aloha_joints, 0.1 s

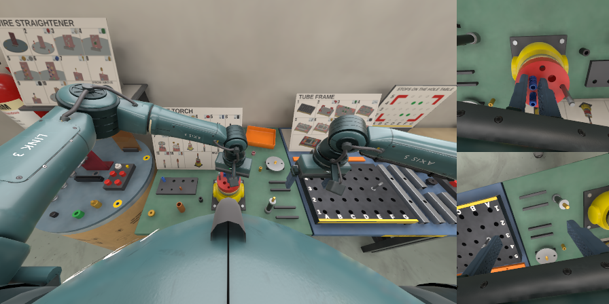R joints 70 65 -80 130 -103 89 -116, 342 -242 221, 1 0 -100, 1 100 0, 104. L joints 88 9 -112 93 -94 68 -109, 399 -17 149, 0 0 -100, 26 96 0, 18. Torso joints 494. Base. Head 0 49. Camera 107 0 639, 66 0 -75, 0 -100 0
[1.534, 0.154, -1.951, 1.632, -1.636, 1.190, -1.910, 0.16, 1.215, 1.138, -1.399, 2.261, -1.791, 1.545, -2.023, 0.94, 0.494, 0.000, 0.000, 0.000, -0.001, 0.850]

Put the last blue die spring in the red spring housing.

[1.540, 0.156, -1.947, 1.637, -1.632, 1.195, -1.909, 0.23, 1.215, 1.138, -1.399, 2.261, -1.791, 1.545, -2.023, 0.94, 0.494, 0.000, 0.000, 0.000, -0.002, 0.849]
